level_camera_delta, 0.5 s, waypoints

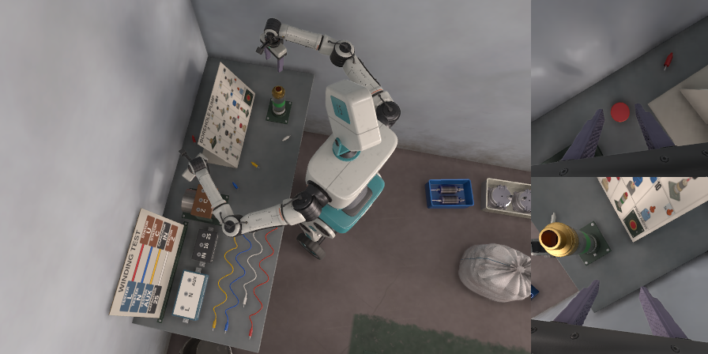R -33 1685 1047, 0 100 0, -63 0 78, 76. L -432 1852 584, -30 93 22, 59 0 81, 59. Base. Camera 1912, -4 96 28, 100 4 0

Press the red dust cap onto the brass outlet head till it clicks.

R500500500 L495541503500500500500 B500500500
